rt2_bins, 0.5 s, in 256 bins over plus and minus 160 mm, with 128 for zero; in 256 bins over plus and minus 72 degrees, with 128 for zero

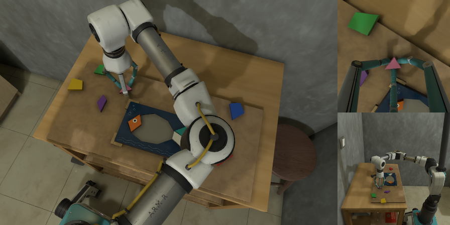R 598 11 27, 0 0 -100, 16 -99 0, 22, tips 0 -17 200, 15 9 200, -15 9 200. Base. Camera 292 -288 734, 37 15 -92, 44 -90 3

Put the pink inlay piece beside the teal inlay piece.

0 126 121 147 128 128 119 246 128 131 127 125 127 127 131 126 127 128 128 128
